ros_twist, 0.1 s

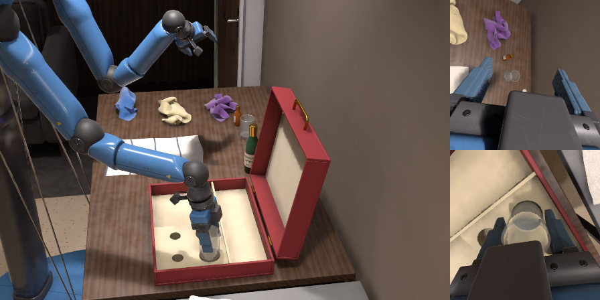R 653 -305 98, 21 -3 -98, -15 -99 0, 59. L 505 374 409, 27 74 -62, 86 11 51, 94. Base. Camera 853 -1522 1172, -11 84 -53, 99 14 1

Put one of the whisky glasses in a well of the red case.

right_twist: {linear: {x: 0.000, y: 0.000, z: -0.020}, angular: {x: 0.00, y: 0.00, z: 0.00}}
right_gripper: {position: 0.054}
left_twist: {linear: {x: 0.000, y: 0.000, z: 0.000}, angular: {x: 0.00, y: 0.00, z: 0.00}}
left_gripper: {position: 0.094}
cmd_vel: {linear: {x: 0.000, y: 0.000}, angular: {z: 0.00}}
